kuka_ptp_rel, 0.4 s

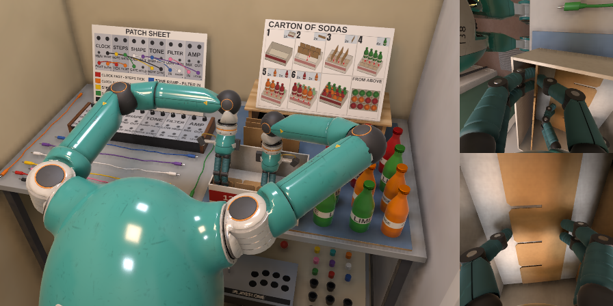R joints 121 76 -99 115 -77 74 59, 451 -221 34, -8 0 -100, -100 -2 8, 75, tips 0 -47 145, 12 45 146, -12 45 147. L joints 125 27 -80 84 -57 89 84, 374 -94 107, -38 -1 -93, 93 1 -38, 0, tips 0 7 145, 12 -7 146, -12 -7 146. Torso joints 391. Base. Camera -503 -353 955, 75 20 -63, 25 -97 -2

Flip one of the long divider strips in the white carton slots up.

R: PTP_REL {A1 -0.03, A2 1.40, A3 0.04, A4 3.64, A5 -0.67, A6 -0.15, A7 2.60}
R: GRIP(74.8)
